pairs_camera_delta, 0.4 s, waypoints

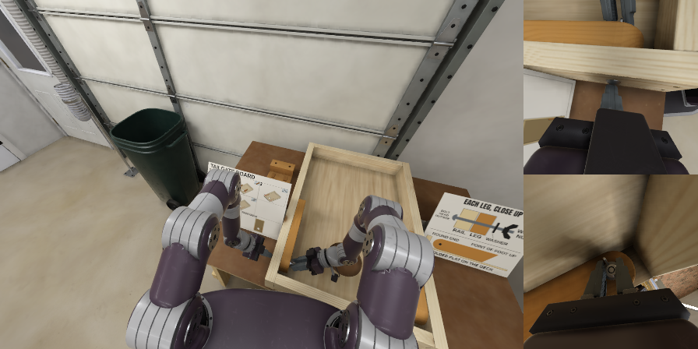R 143 383 833, -75 41 51, -33 43 -84, 21. L 25 350 860, 61 55 57, -33 83 -44, 0. Base. Camera 925, 0 -69 -73

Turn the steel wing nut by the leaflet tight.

R: position x=-1 y=+0 z=+2 rotation rx=-15.7 ry=-4.3 rz=+4.3 grip=-11 | L: position x=+1 y=+1 z=-1 rotation rx=+0.0 ry=+0.2 rz=+0.0 | base forward=+0 left=+0 turn_left=+0.0
